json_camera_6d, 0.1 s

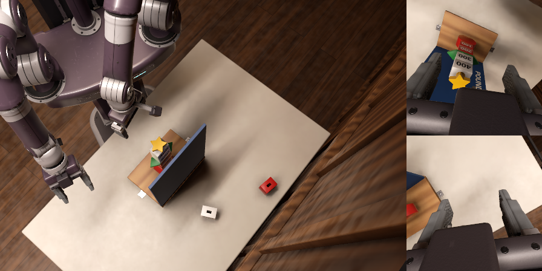R -372 166 1219, 22 66 72, -88 45 -15, 71. L -204 -47 1179, 0 29 96, 45 -86 26, 93. Base. Camera 1487, 1 -30 -96
{"right": {"position": [-0.372, 0.166, 1.219], "rotation": [0.419, 0.600, -0.681, -0.882, 0.448, -0.147], "gripper": 0.071}, "left": {"position": [-0.204, -0.047, 1.179], "rotation": [-0.893, -0.431, 0.129, 0.450, -0.855, 0.258], "gripper": 0.093}, "base": [0.000, 0.000, 0.000]}

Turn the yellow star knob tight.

{"done": true}
